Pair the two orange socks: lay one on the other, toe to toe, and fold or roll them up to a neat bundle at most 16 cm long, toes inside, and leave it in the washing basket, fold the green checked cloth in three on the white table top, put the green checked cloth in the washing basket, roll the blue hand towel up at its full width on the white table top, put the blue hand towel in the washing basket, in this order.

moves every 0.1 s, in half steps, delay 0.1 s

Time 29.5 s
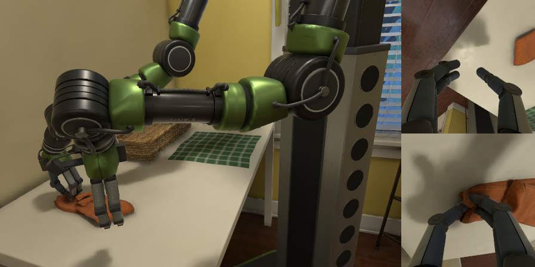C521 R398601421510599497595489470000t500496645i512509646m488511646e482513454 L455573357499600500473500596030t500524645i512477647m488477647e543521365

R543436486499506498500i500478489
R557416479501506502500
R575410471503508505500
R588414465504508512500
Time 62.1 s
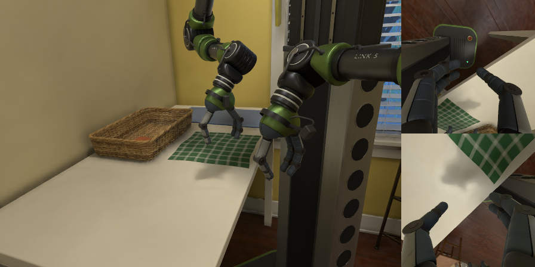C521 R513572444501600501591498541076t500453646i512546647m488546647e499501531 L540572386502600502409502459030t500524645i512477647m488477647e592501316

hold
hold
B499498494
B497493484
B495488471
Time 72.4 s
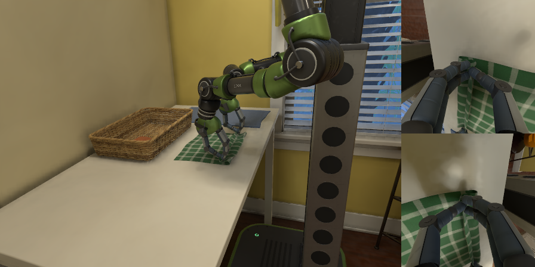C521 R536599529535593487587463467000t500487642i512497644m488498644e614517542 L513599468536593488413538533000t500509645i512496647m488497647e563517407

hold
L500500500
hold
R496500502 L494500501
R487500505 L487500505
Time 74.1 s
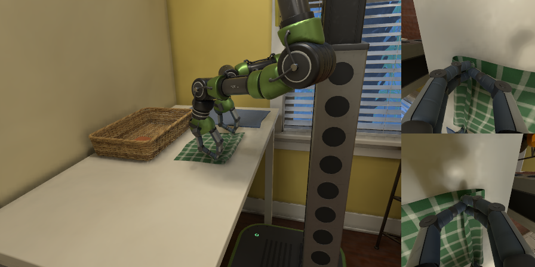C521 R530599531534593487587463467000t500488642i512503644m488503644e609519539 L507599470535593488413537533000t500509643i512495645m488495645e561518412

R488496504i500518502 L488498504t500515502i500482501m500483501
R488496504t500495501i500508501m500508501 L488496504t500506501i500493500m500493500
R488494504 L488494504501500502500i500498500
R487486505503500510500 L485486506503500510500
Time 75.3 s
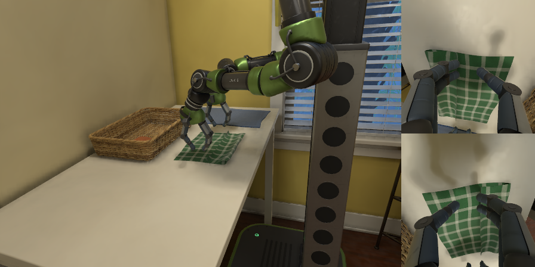C521 R511592538508600497593491465031t500475646i512523647m488523647e606520538 L489593477509600498407509535030t500524646i512476646m488477646e560519415

R418526533505500513500 L422528532504500512500
R448536521 L450536520
R472542511 L474542511501500506500
R491540505 L490538503
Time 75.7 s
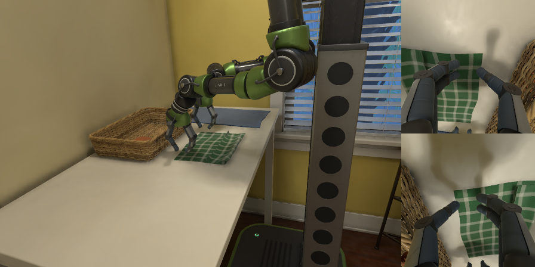C521 R498597543502600499593497464031t500475646i512523647m488523647e597522537 L477597482504600500407504535030t500524646i512476646m488477646e554522421

R498532501 L500532500
L500520500
R502510499
hold
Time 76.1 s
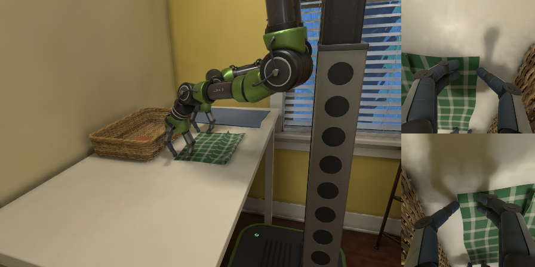C521 R497602543502600499593498464031t500475646i512523647m488523647e596522537 L476602483502600500406502535030t500524645i512476646m488477646e553522422

Li500501500
hold
Rt500501500
Rt500505500i500494500m500495500 Lt500496500i500505500m500505500
hold
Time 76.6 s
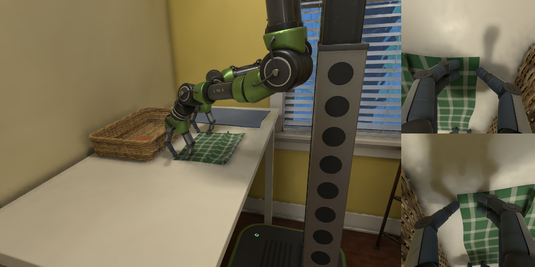C521 R497602543502600499593498464029t500477646i512522647m488522647e596522537 L476602483502600500406502535028t500523645i512477646m488478646e553522422

Rt500505500m500494500 Lt500495500
Rt500505500i500494500m500494500 Lt500495500i500505500m500505500
Rt500505500i500495500m500495500 L504502498501500497500t500495500m500505500
Rt500505500i500495500m500494500 Lt500495500i500504500m500505500
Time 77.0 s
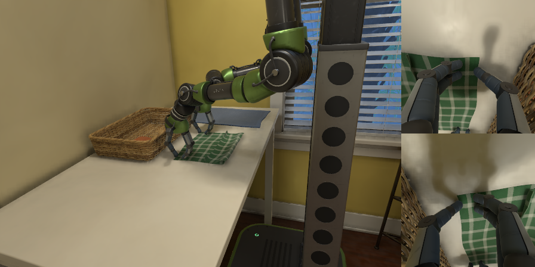C521 R497602543502600499593498464016t500483646i512516647m488516647e596522537 L476602483502600500406502535017t500518645i512483646m488484647e553522422

R502500499499500498500t500505500i500495500m500494500 Lt500495500i500505500m500505500
Rt500505500i500495500m500494500 L504502498499500498500t500495500m500505500
Rt500505500i500494500m500494500 Lt500495500i500505500m500505500
Rt500505500i500494500m500494500 Lt500495500i500505500m500505500
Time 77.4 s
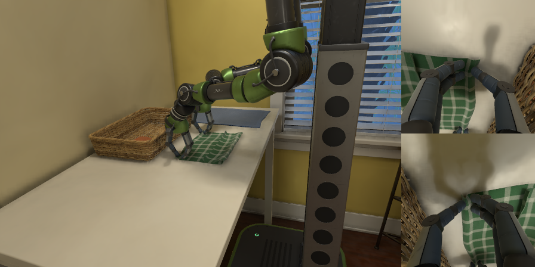C521 R497602543502600499593498464005t500488646i512511647m488509647e595522537 L476602483503600500406502535008t500513646i512486647m488489647e553522422

Rt500505500i500494500m500494500 L502502499499500498500t500495500i500506500m500505500
Rt500505500i500494500m500494500 Lt500494500i500506500m500505500
Rt500506499i500493499m500493499 Lt500494500i500506500m500505500
Rt500502499i500493499m500497499 L503504496t500499499i500507499m500506499
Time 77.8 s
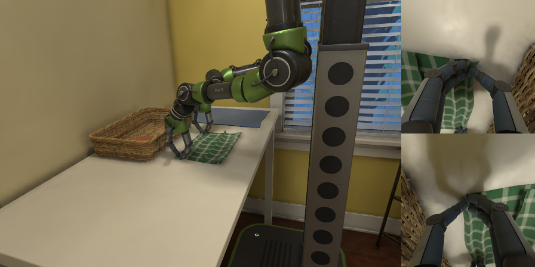C521 R497602543502600499593498464000t500491647i512506648m488506648e595522537 L476602483503600500407503535001t500509647i512489648m488492648e553522422

Rt500513494i500490495m500488495 Li500508499m500507499
R501504502501500497500t500523488i500482491m500480490 Li500508499m500507499
Rt500530482i500477487m500475486 Lt500493498i500505498m500505498
Ri500478487 Lt500482492i500512493m500512493
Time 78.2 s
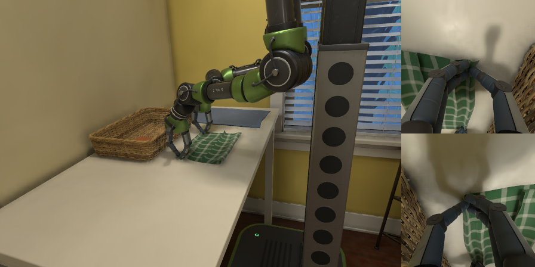C521 R497602543503600499593497464000t500494645i512504647m488504647e595522537 L476602483503600500407503535000t500511646i512494648m488495648e553522422

R500502500500500500500 Lt500473485i500520488m500520488
Lt500471482i500522487m500523486
Rt500527483
R503502501
Lt500473484m500523488
R504500500501500502500 L503502496
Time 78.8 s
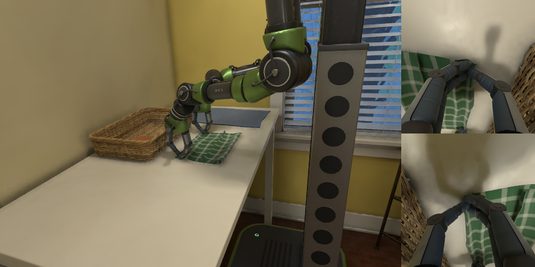C521 R497602543503600499593497465000t500494645i512503647m488504647e595522537 L476602483503600500407503535000t500508645i512495646m488495647e553522422

R510486497505500509500 L509488495502500508500
R521472493508500519500 L518472491508500519500
R543454486513500529500 L536456483512498532500
R563446478517500541500 L558446476515498542500
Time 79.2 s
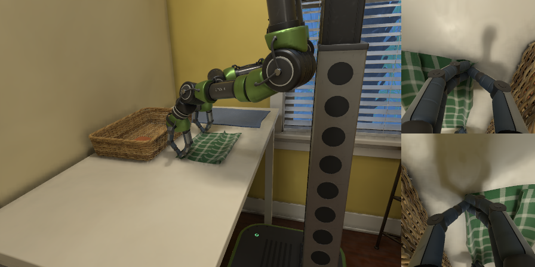C521 R499599543495600502593505465000t500494645i512503647m488504647e602521538 L477599482496600503406495535000t500508645i512495646m488495647e557521417

R586450470519500544500 L582452467516498546500
R598464463517500545500 L596464463515500544500
R600480462514498538500 L597480462515502537500
R595494465510498531500 L592494464513502529500
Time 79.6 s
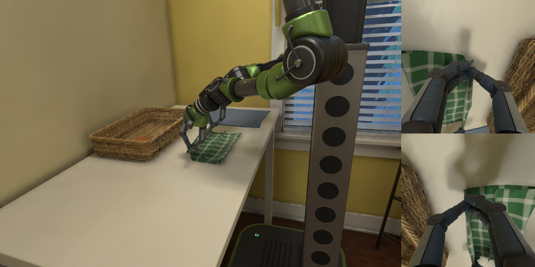C521 R513592537473596512589530466000t500494645i512504647m488504647e620513551 L491593477473596510410471533000t500507645i512495646m488495647e561513396

R586508470508498523500 L582508467510502522500
R578524472504500516500 L575524471507500517500
R564530480504500512500 L559530475
R545532487 L542532480503500505500
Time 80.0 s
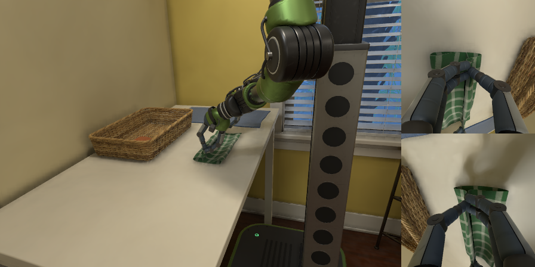C521 R526595532463592514586540467000t500495645i512504647m488504647e614509573 L503595473463592514414460532000t500507645i512495646m488496647e540509384

R528524494 L525524487
hold
hold
hold
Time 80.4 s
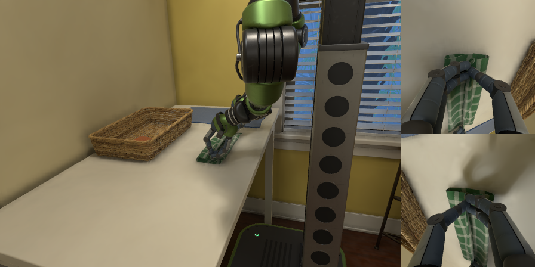C521 R529598532461591515585541468000t500495645i512504647m488504647e607509578 L506598472462591515414459532000t500507645i512495646m488496647e533509385

hold
hold
R503498501t500525484i500479488m500478487 L503498496t500475485i500520489m500521488
R506498499t500512491i500492493m500490493 L506498494t500487492i500508495m500509494
R510496497t500489499i500513499m500512499 L508496494t500509499i500488500m500488499
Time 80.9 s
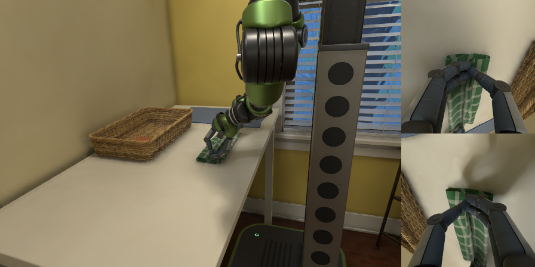C521 R529598531461591515585541468000t500495645i512504647m488504647e606509579 L507598472462591515414459532000t500507645i512495646m488496647e532509385

R512496496t500477501i500524500m500524500 L510496493t500524501i500475501m500479500
R512496498t500472502i500526501m500528500 L511496494t500527502i500474501m500474501
R511496494t500481502i500519501m500520501 L512496496t500519502
R512496496i500509500m500509500 L512496496t500507500i500492500m500490500
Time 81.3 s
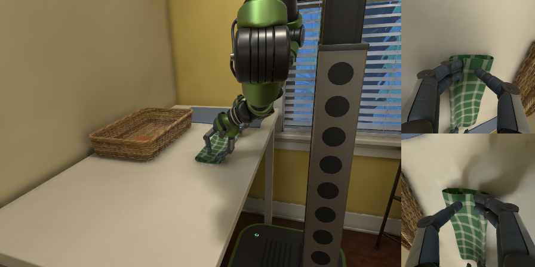C521 R531597531461591515585541468037t500472645i512526647m488526646e603509581 L508598471462591515414459532037t500529645i512473647m488475647e529509385

R511496494499500498500t500498500i500503500 L512496496t500501500
R513492495497500490500 L513490495495500491500
R515486494492500481500 L515486494492500481500
R518478491489500472500 L518478495489500472500
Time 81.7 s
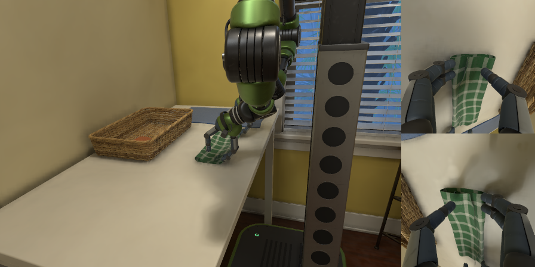C521 R533597530464592514586539467046t500468645i512531647m488531647e603508582 L510597470464592514414462532046t500532645i512469647m488469646e528508384

R515474485486500465500 L521476500488500465500
R502476474485500463500 L518476517486500462500
R487482466485500463500 L511482533486500462500
R475488466488500468500 L504486541488500468500
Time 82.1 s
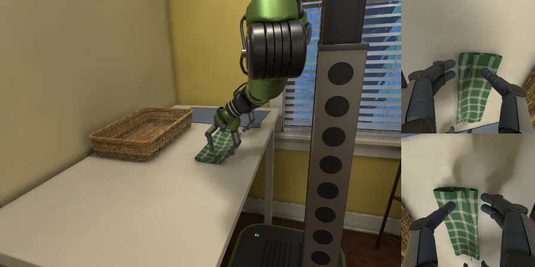C521 R535593528482598508592520465046t500468645i512531647m488531647e615508574 L514594470482598507408481534046t500532645i512469647m488469646e542508382

R474492473490500476500 L498492539492500477500
R480496484 L498494526495502487500
L499498514498500492500
hold
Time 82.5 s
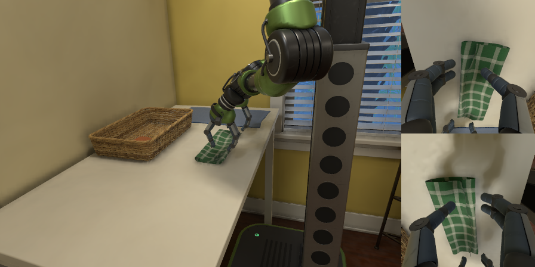C521 R532592523495600502593506464046t500468645i512531647m488531647e616511565 L514592476495600503407494535046t500532645i512469647m488469646e548511388

hold
L502500499500500500500
hold
R500504500 L500506500
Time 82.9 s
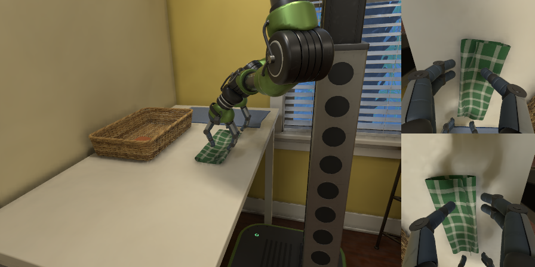C521 R532592523495600502593506464046t500468645i512531647m488531647e616511565 L514592476496600502406495535046t500532645i512469647m488469646e548511388

R500516500 L500516500
R502530499 L502530499
R502544499 L502544499
R502548499 L504548498
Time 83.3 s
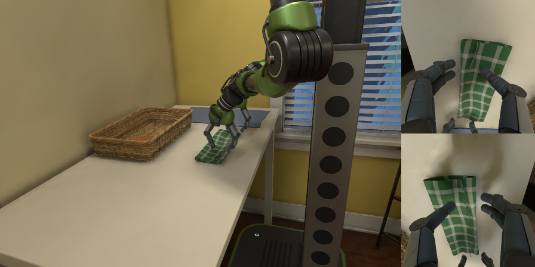C521 R532595523495600502593506464046t500468645i512531647m488531647e615512565 L514595476496600502406495535046t500532645i512469647m488469646e548512389

R502544499 L502544499
R502532499 L502530499
hold
L502506499
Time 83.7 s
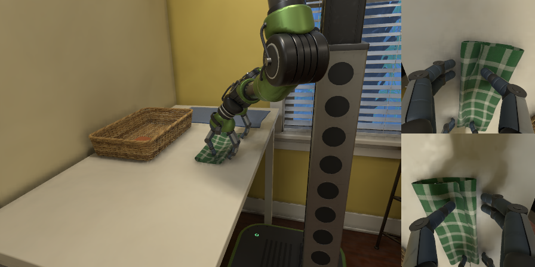C521 R532602523495600502593506464046t500468645i512531647m488531647e614513564 L514602476496600502406495535046t500532645i512469647m488469646e548513391

hold
hold
R500502500500500500500 L500502500
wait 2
R500502500500500500500t500504500i500497500m500497500 Lt500496500i500504500m500504500
